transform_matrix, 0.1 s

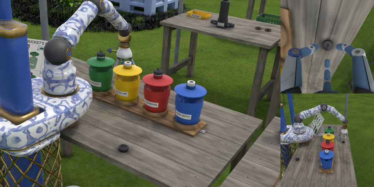R 635 97 64, 0 -1 -100, 97 -25 0, 55, tips 0 -35 147, 31 18 147, -31 18 147. Base. Camera -896 -1062 875, 74 50 -44, 58 -82 4
matrix: 0.253 0.967 -0.004 0.635 0.967 -0.253 -0.008 0.097 -0.009 -0.002 -1.000 0.064; gripper: 0.055; thumb: 0.000 -0.035 0.147; index: 0.031 0.018 0.147; middle: -0.031 0.018 0.147
base: 0.000 0.000 0.000

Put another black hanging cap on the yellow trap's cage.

matrix: 0.262 0.965 0.004 0.638 0.965 -0.262 -0.009 0.098 -0.008 0.007 -1.000 0.058; index: 0.030 0.018 0.147; middle: -0.030 0.017 0.147
